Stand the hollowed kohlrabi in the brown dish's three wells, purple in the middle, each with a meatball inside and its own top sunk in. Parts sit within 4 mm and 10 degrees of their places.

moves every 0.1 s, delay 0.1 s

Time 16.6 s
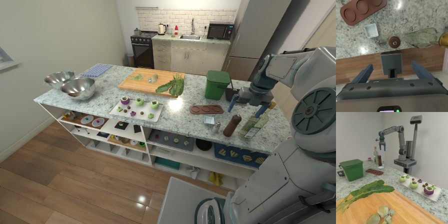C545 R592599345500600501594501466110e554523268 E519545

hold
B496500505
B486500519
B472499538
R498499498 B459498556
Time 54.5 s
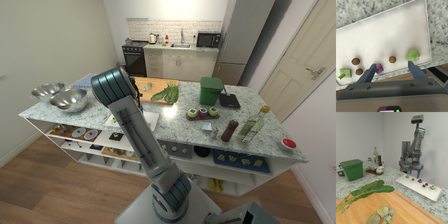C542 R445646394500600500592500461090e464541322 E455542

R500500500
hold
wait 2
R501510500500500500460
R502519500500500500460
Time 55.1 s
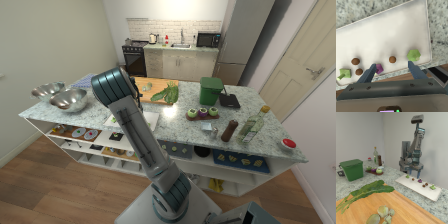C542 R445646394500600500592500461090e464541322 E455542

R502525500500500500460
R502524500500500500479
R501518499
R500511500
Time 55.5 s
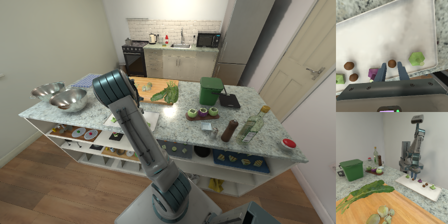C542 R446656394500600500592500461030e462545326 E455542

hold
hold
R500500500
hold
hold
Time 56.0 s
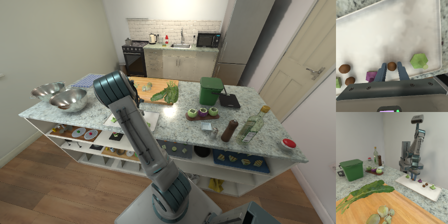C542 R446657393500600500592500461030e462545326 E455542

R500500500500500500497
R500500500500500500496
hold
R500500500500500500497
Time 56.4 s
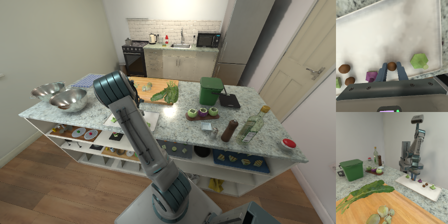C542 R446658393500600500592500461026e462545326 E455542

hold
hold
R501496500
R501489500
R507480503
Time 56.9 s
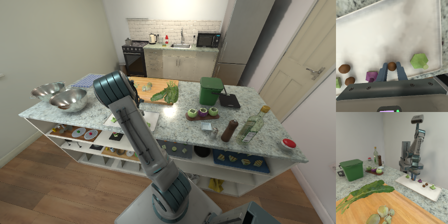C542 R446657393500600500592500461024e462544325 E455542

R518472508500499500500
R533472514
R546478519500499500500
R554486521500499500500
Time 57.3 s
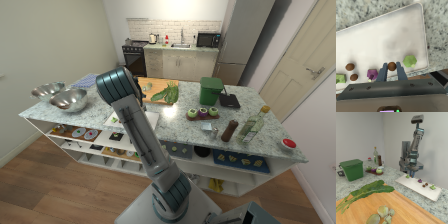C542 R455646397500600500593500462024e469540325 E455542

R557491522500498500500
R557494521
R557494520500499500500
R557494519500499500500
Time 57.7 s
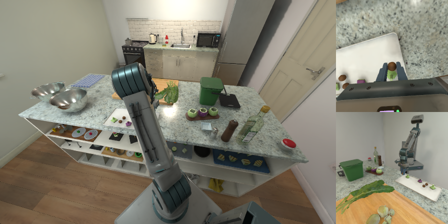C542 R478643406500600500593500464024e479540331 E455542

R558494518500498500500
R559495515
R559494514500499499500
R559494511500499499500
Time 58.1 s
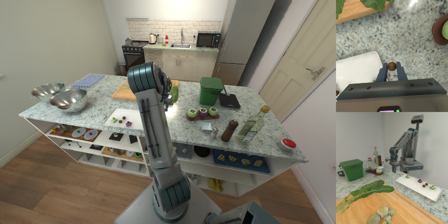C542 R502640412500600500594500466024e488542337 E455542

R560494510500498500500
R560494508
R561494506500499500500e524508513
R560494504500499500500e524509512
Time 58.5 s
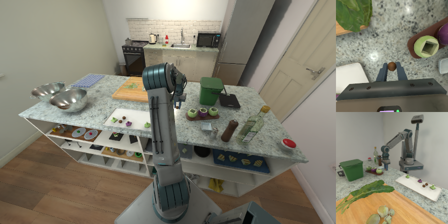C542 R526638416500600500595500468024e498545342 E455542

R560494503500498499500
R560494502
R560494501500499500500
R558496500500499500500
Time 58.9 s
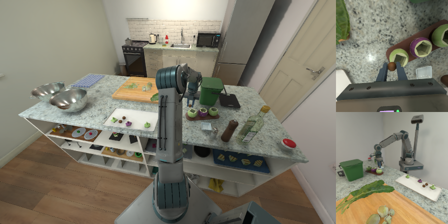C542 R550635417500600500595500470024e510549347 E455542

R555498499
R543502499500499500500
R527506499
R513508499
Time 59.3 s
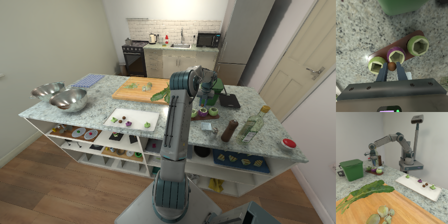C542 R570635417500600500596500471024e520554350 E455542

hold
hold
hold
R498509500
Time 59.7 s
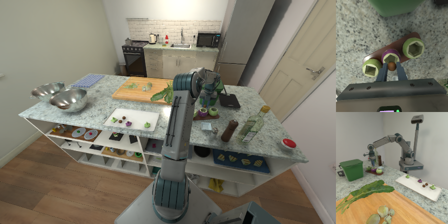C542 R573637417500600500596500471024e521555350 E455542

R497517500
R497518500
R499512500
R500508499
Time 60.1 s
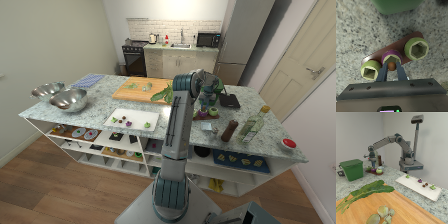C542 R572642417500600500596500471024e521556351 E455542

R500506500
hold
hold
hold
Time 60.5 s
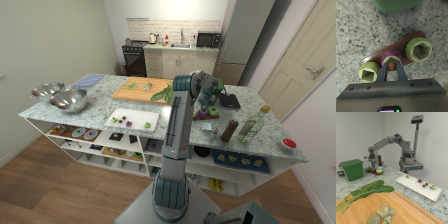C542 R572644417500600500596500471024e521557352 E455542

R500500500500499500511
hold
hold
hold
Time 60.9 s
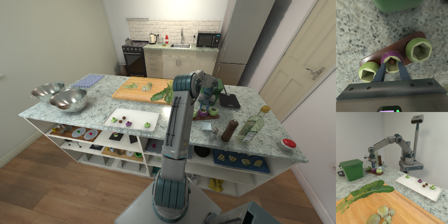C542 R572644417500600500596500472035e521557352 E455542

R500498500
R500492500
R497485499
R485478498
R469475498
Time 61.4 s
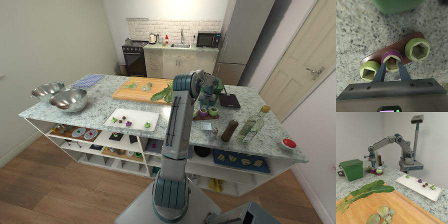C542 R571641417500600500596500472035e519554350 E455542

R454481497
R444491496
R440499496500500500500
R439502496
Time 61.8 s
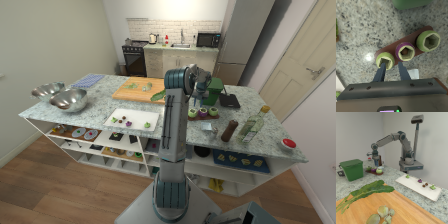C542 R552634416500600500596500472035e508546344 E455542

R440503496
R439503496
R439504496
R439504496500499500500
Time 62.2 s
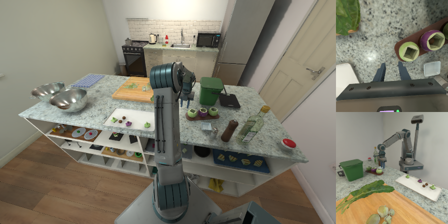C542 R527636414500600500596500472035e497542338 E455542

R440504496
R439503496e473497490
R439503496
R439503496
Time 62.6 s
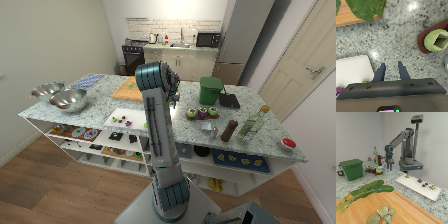C542 R502637413500600500596500473035e486541335 E455542

R440504496
R440504496
R439504496
R439503496501499500500
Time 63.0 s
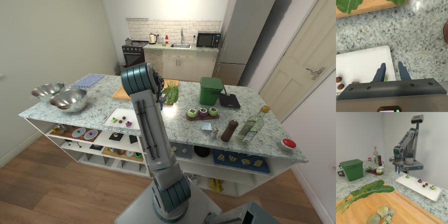C542 R478639411500600500596500473035e477542332 E455542

R439503496
R439504496
R439504496
R440504496
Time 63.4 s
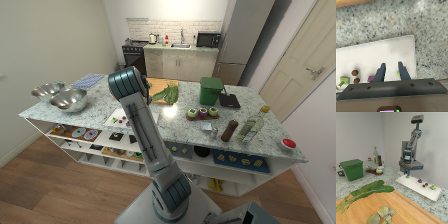C542 R453640410500600501596500473035e467546331 E455542

R440503496
R440504496
R443506496
R449507496500499500500
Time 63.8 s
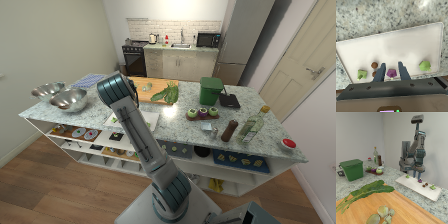C542 R429642408500600500596500473035e456553332 E455542

R465509498
R481511499
R494508500
R498503500
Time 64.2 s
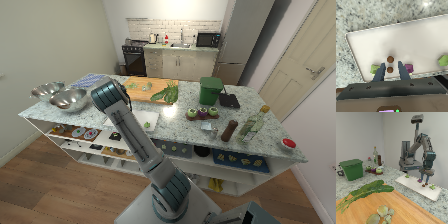C542 R416646407501600500597499474035e451558333 E455542

hold
hold
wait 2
R501509500500500501495
R501520500500501501500
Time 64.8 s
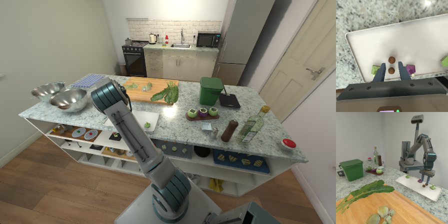C542 R416646407500600500597500474035e451558333 E455542

R501526500
R499525500
R500518500
R500511500
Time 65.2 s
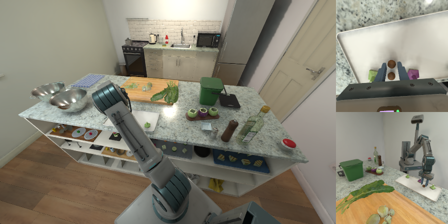C542 R416656407500600500596500473030e450561335 E455542

R500504500500500500500
hold
hold
hold
